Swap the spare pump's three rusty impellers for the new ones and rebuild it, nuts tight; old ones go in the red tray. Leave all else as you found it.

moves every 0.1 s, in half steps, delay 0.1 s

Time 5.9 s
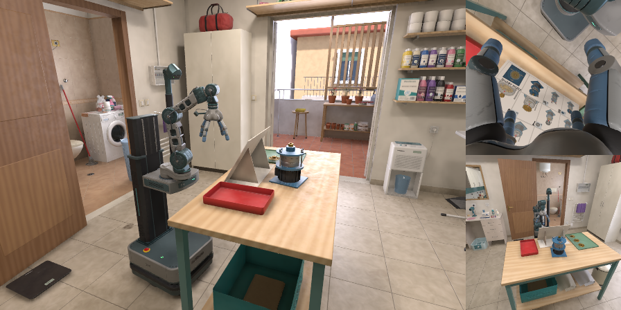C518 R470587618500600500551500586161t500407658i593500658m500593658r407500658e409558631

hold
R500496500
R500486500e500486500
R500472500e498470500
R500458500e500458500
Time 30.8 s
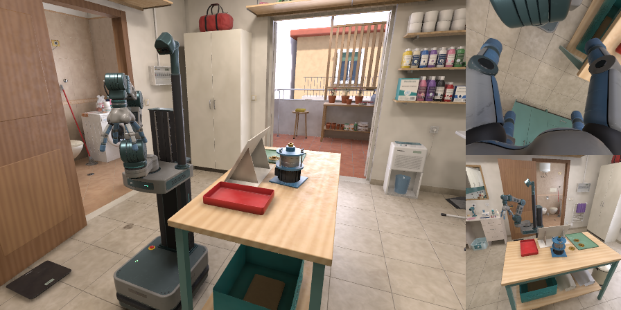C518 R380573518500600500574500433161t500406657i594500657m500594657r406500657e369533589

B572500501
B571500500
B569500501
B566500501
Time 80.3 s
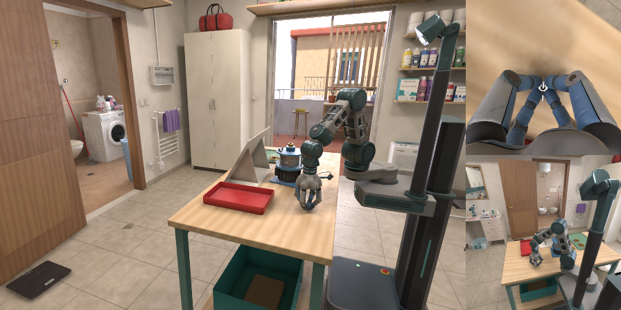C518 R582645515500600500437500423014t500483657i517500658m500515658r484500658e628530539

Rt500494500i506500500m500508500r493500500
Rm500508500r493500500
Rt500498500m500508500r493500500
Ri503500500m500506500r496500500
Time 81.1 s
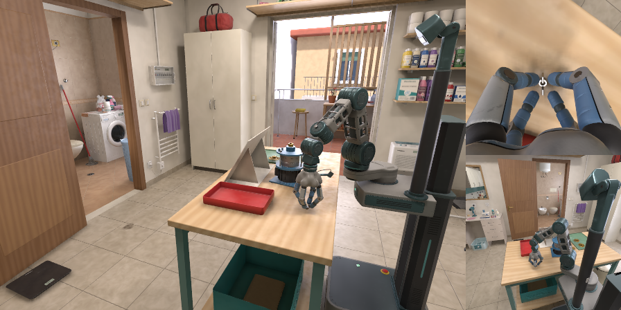C518 R582639515500600500434500425027t500478657i524500658m500523657r477500657e632528542

R492430545500572500500
R485426569500594498500
R479424591500606498500
R478424603500608498500
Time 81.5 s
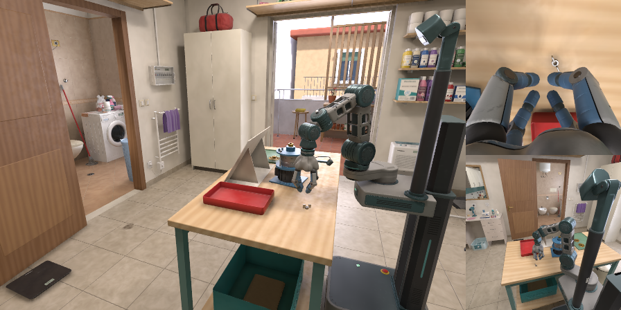C518 R580625526499600499405499469026t500478657i523500658m500522657r478500657e639526547

R477426608502608498500
R477428610502606498500
R476430612502606500500
R476432614502608500500
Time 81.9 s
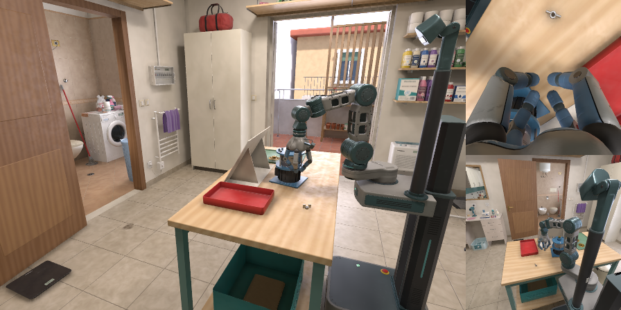C518 R575609549500600500411500545026t500478657i523500657m500522657r478500657e645526553

R476434614500608500500
R474438614500610500500
R476440612502596500500
R477444606502572498500
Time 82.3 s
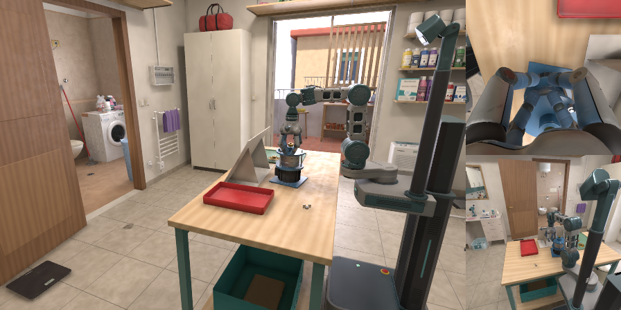C518 R570595573499600500470500595026t500478657i523500657m500522657r478500657e642526557

R480452593500546500500
R484462575500526500500
R491474549500512500500
R494490520
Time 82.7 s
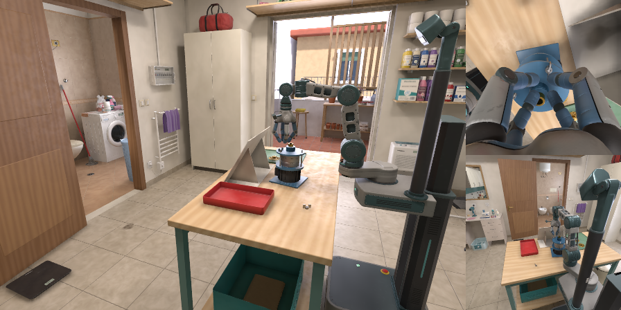C518 R567585590500600500500500600026t500478657i523500657m500522657r478500657e635527565

R497500505
hold
hold
R490520494500502500500
R482538486500504500500
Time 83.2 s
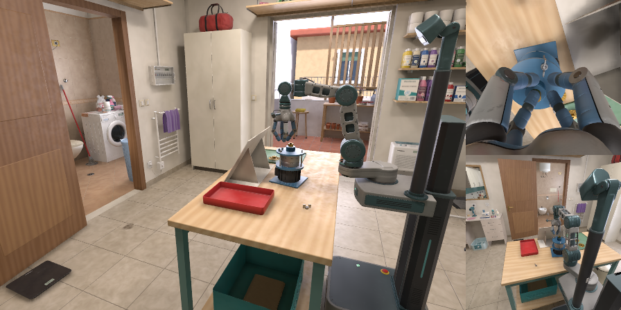C518 R566585592500600500500500600026t500478657i523500657m500522657r478500657e633527566

R482548486
R490548492
R497544497
R500538498
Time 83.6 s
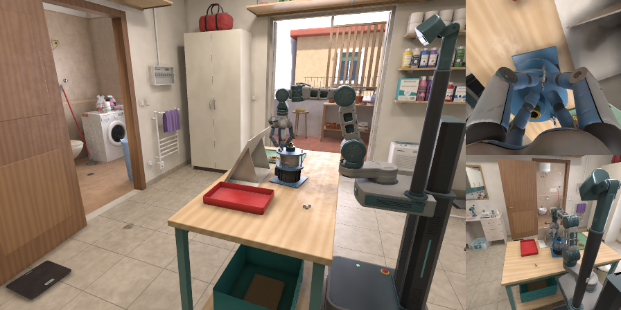C518 R563594589500600500502500600026t500478657i523500657m500522657r478500657e631528565

R500522500
hold
hold
hold
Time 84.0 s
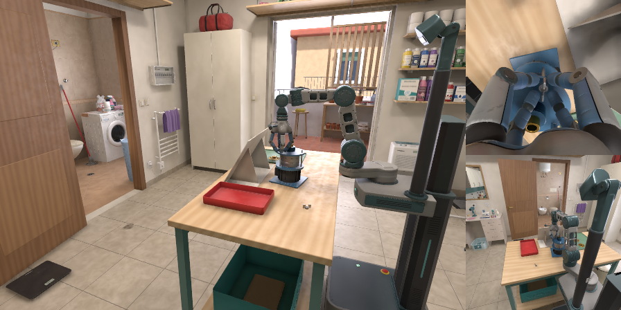C518 R563600589500600500502500600026t500478657i523500657m500522657r478500657e631528565

Rt500504500i495500500m500495500r505500500
hold
Rt500504500i495500500r505500500
Rt500504500i495500500m500495500r505500500
Rt500504500i495500500m500495500r505500500
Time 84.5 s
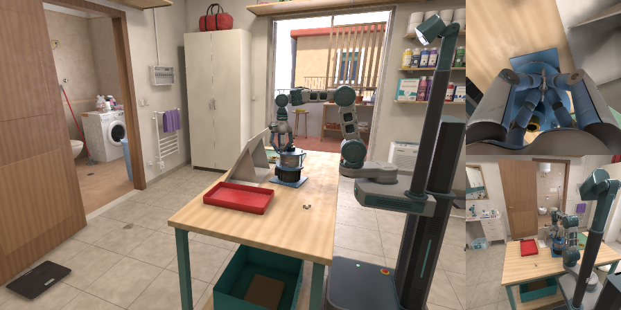C518 R563599589500600500502500600018t500482657i518500658m500518657r482500657e631528565

Rt500504500i495500500m500495500r505500500
Rt500501500i497500499m500498499r503500499
Rt500503498i493500496m500493496r507500496
Rt500506496i488500493m500489493r512500493
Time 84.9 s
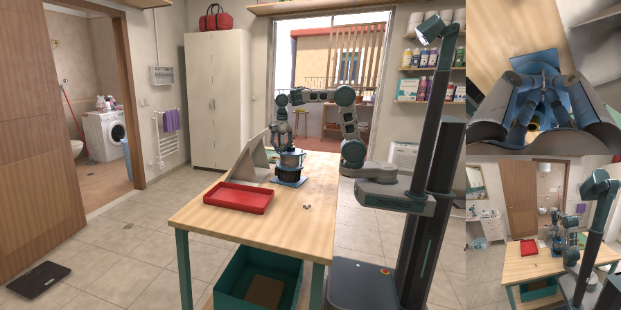C518 R563599589500600500502500600014t500484658i516500658m500516658r484500658e631528565

Rt500507496i487500493m500488493r513500493
R500500500500496500500m500489494
R500498500500474500500r512500494
R500496500500452500500
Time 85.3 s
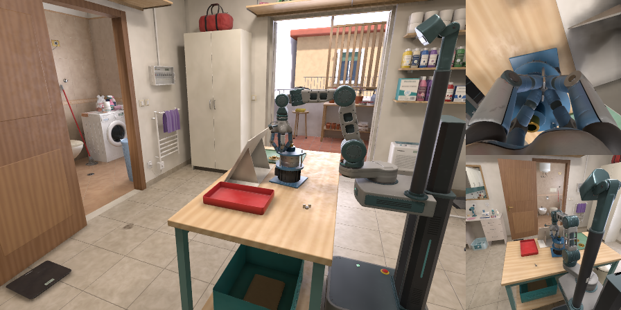C518 R563599589500600500499500600011t500485657i515500657m500515657r485500657e631528565

R500490500500462502500
R500482500
R500472500500498500500
R502464498
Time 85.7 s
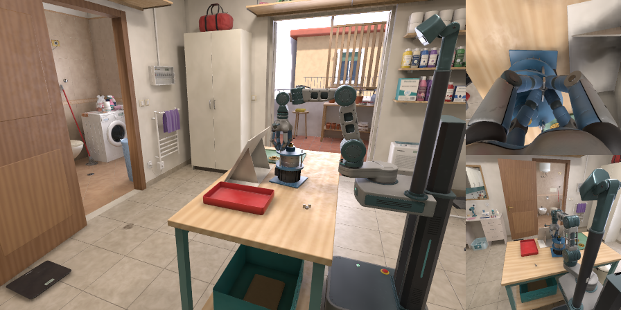C518 R563596589499600500477500597011t500485657i515500657m500515657r485500657e632527566

R509470486
R519482467500498500500
R532500440500496500500
R543518417500494498500
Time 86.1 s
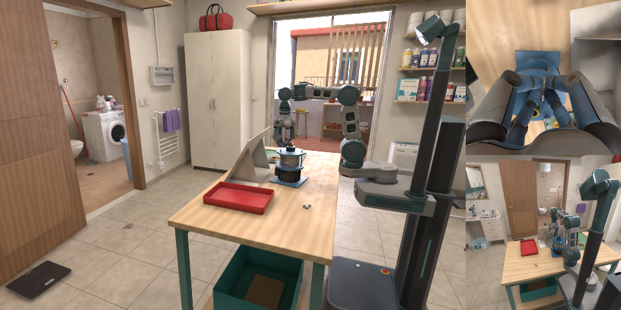C518 R566592584499600500476500597011t500485657i515500657m500515657r485500657e634527564

R550534403
R553544398500496500500
R551554400500496500500
R552562404500496500500
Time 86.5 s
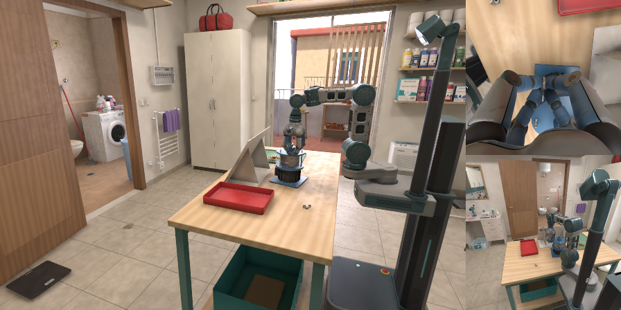C518 R576600564499600501473499596011t500485657i515500657m500515657r485500657e646526555

R548572411500496500500e536500461
R545580416498496500500
R538590424498496498500
R533598437498496498500
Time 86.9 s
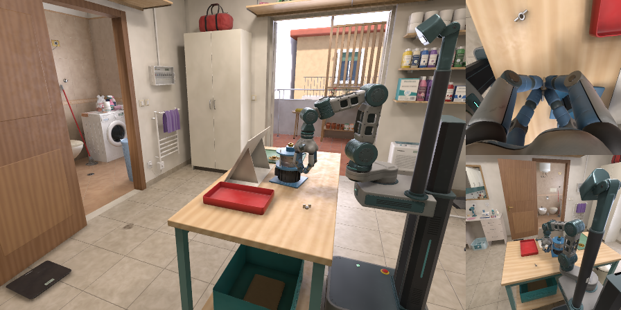C518 R586616545500600501470499595011t500485657i515500657m500515657r485500657e654526547

R525602455500496500500
R516596472
R507580486
R501560496
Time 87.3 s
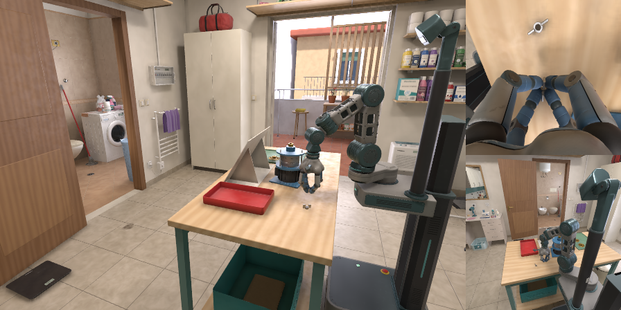C518 R591639536501600501468499595011t500485657i515500657m500515657r485500657e644526542

R500532500498498502500
hold
hold
hold
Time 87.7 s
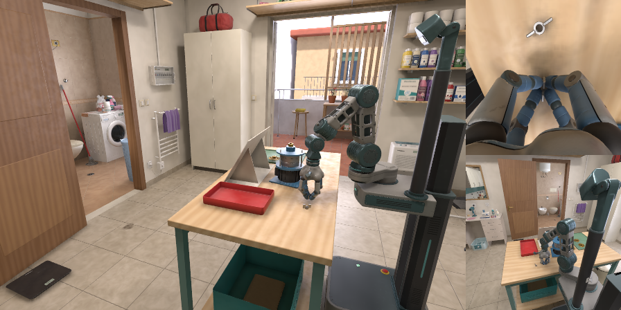C518 R591643536500600500468500595011t500485657i515500657m500515657r485500657e641526542

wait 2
R500502500
R500506500
R500510500
R498512500m500490495r512499493
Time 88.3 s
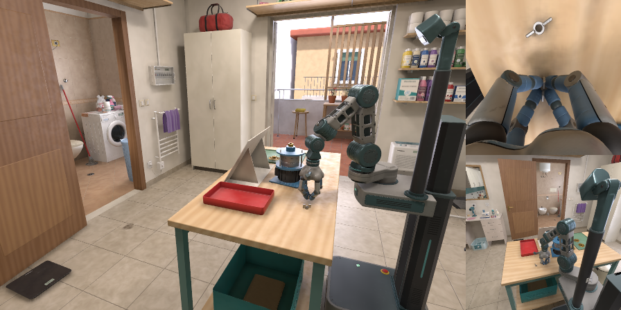C518 R591644536500600500468500595011t500485657i515500657m500515657r485500657e640526542

R500510500
hold
R500500500
hold
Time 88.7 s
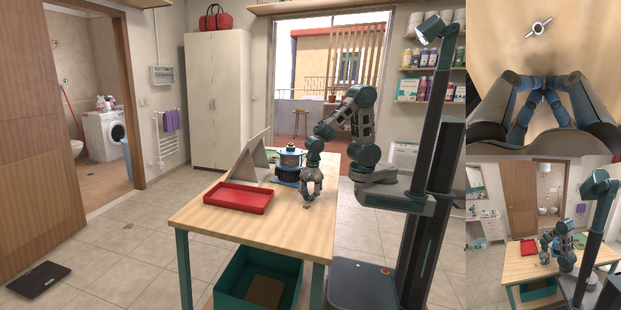C518 R591645536499600500468500595011t500485657i515500657m500515657r485500657e639527542

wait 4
Rt500504498i492500496m500494497r508500496
Rt500501499i498500499m500499499r502500499
Rt500498500i502500500m500502500r498500500
Rt500496500i504500500m500503500r496500500
Rt500495500i505500500m500504500r495500500
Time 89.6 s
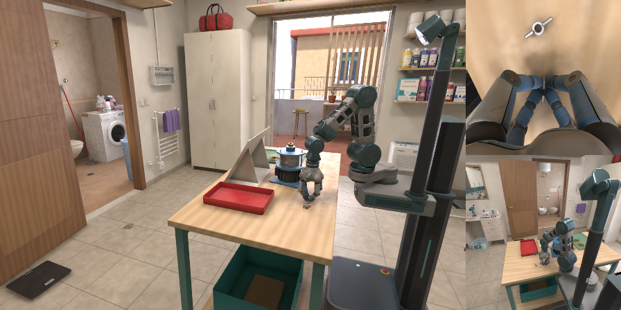C518 R591645536500600500468500595014t500484657i516500657m500516657r484500657e639527542

Rm500504500
Rt500498500i503500500
hold
R500494502
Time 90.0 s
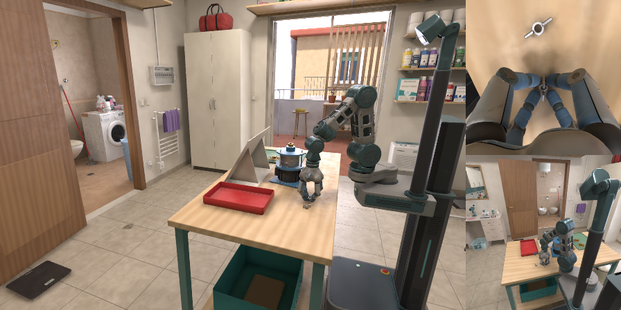C518 R591645536500600500468500595023t500479657i520500657m500521657r480500657e639527542

R500476502500500498500
R500452502i502500500m500501500r499500500
R499420504t500499500
R499398513t500499501r499500500
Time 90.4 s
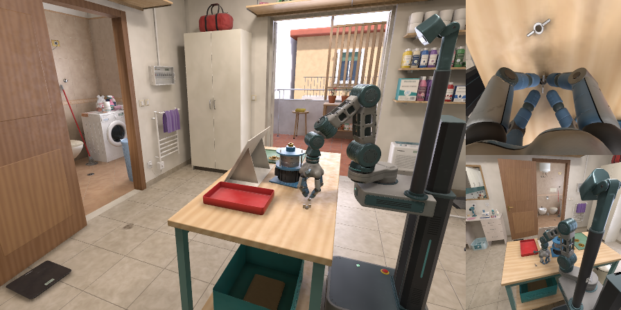C518 R591638536500600500468500595024t500479657i522500657m500521657r479500657e644526542

R498388527t500499501r499500500
R494388544m500501500
R491392561
R490402576
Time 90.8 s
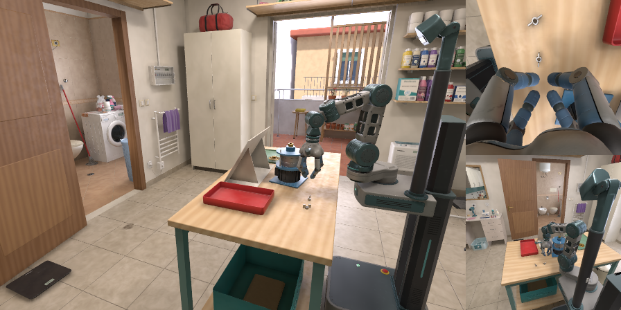C518 R590614543499600500467500595026t500478658i523500657m500522657r478500657e658526545

R488416591
R486428602
R486438610
R487448616
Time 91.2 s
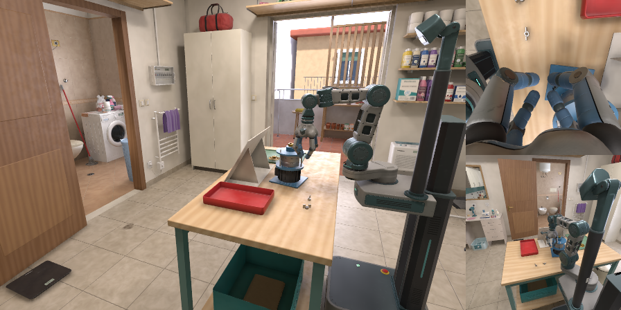C518 R587597562500600500467500595026t500478658i523500657m500522657r478500657e659526550

R486458620
R482466623500498500500
R483474625
R484480622
